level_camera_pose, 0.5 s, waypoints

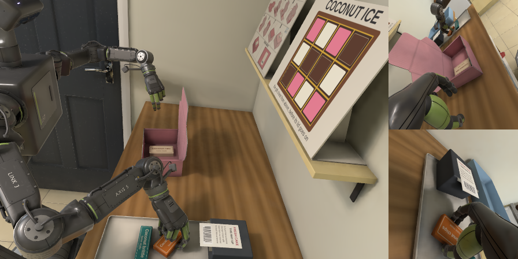R -1 685 508, -9 98 -18, 85 -1 -53, 47, tips 15 16 124, 23 78 126, 6 78 126, -10 41 62, -21 40 56. L -131 561 1133, 20 98 7, -36 0 93, 45, tips 15 -17 124, 23 -77 126, 7 -77 125, -10 -40 66, -21 -39 59. Base. Camera 706, 5 51 86, 100 -10 0
R500671377491598482585499447047t500500500i500500500m500500500r500500500l500500500 L467640533520598507464500593045t500500500i500500500m500500500r500500500l500500500 B500500500

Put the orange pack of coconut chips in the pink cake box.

R499653378490598482587499451032t500511498i500493499m500493498r500500496l500500497
